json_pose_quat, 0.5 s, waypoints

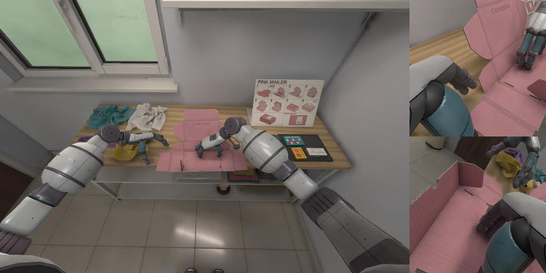R 619 -19 782, 0 0 -100, 0 100 0, 83, tips 21 6 154, 29 111 155, 6 109 154. L 606 274 820, -24 -39 -89, -85 53 -1, 119, tips 22 14 151, 30 -130 153, 6 -130 155. Base. Head 1 50. Camera 139 1 1515, 64 1 -76, 2 -100 0
{"right": {"position": [0.619, -0.019, 0.782], "rotation": [0.001, -0.001, -1.000, 0.001], "gripper": 0.083, "thumb": [0.021, 0.006, 0.154], "index": [0.029, 0.111, 0.155], "middle": [0.006, 0.109, 0.154]}, "left": {"position": [0.606, 0.274, 0.820], "rotation": [0.205, 0.468, -0.851, 0.119], "gripper": 0.119, "thumb": [0.022, 0.014, 0.151], "index": [0.030, -0.130, 0.153], "middle": [0.006, -0.130, 0.155]}, "base": [0.000, 0.000, 0.000], "head": [0.019, 0.872]}

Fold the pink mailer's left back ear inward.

{"right": {"position": [0.617, -0.021, 0.769], "rotation": [0.003, -0.002, -1.000, 0.019], "gripper": 0.085, "thumb": [0.021, 0.005, 0.154], "index": [0.030, 0.110, 0.155], "middle": [0.005, 0.110, 0.154]}, "left": {"position": [0.623, 0.279, 0.816], "rotation": [0.228, 0.499, -0.825, 0.136], "index": [0.030, -0.131, 0.153], "middle": [0.006, -0.131, 0.155]}}
